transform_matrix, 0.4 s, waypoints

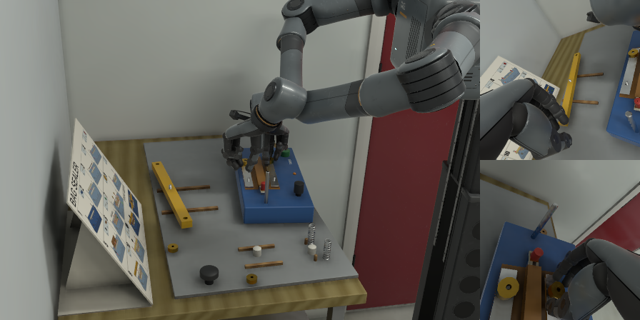R 432 -128 91, 0 1 -100, -43 -90 -1, 26, tips 17 25 123, 25 68 124, 6 68 124, -13 40 67. L 520 150 207, -1 0 -100, -82 57 1, 12, tips 16 -33 124, 25 -61 125, 6 -61 124, -13 -40 67. Base. Camera 591 1430 840, -4 -90 -44, -100 3 3
right matrix: 0.901 -0.434 0.005 0.432 -0.434 -0.901 0.005 -0.128 0.002 -0.007 -1.000 0.091; gripper: 0.026; thumb: 0.017 0.025 0.123; index: 0.025 0.068 0.124; middle: 0.006 0.068 0.124; ring: -0.013 0.040 0.067
left matrix: -0.574 -0.819 -0.008 0.520 -0.819 0.574 0.001 0.150 0.003 0.007 -1.000 0.207; gripper: 0.012; thumb: 0.016 -0.033 0.124; index: 0.025 -0.061 0.125; middle: 0.006 -0.061 0.124; ring: -0.013 -0.040 0.067
base: 0.000 0.000 0.000

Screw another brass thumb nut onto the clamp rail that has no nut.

right matrix: 0.891 -0.455 0.004 0.432 -0.455 -0.891 0.005 -0.128 0.002 -0.006 -1.000 0.090; gripper: 0.017; thumb: 0.017 0.030 0.123; index: 0.025 0.063 0.124; middle: 0.006 0.063 0.124
left matrix: -0.574 -0.819 -0.008 0.520 -0.819 0.574 0.002 0.150 0.003 0.007 -1.000 0.207; middle: 0.006 -0.061 0.125; ring: -0.013 -0.040 0.066
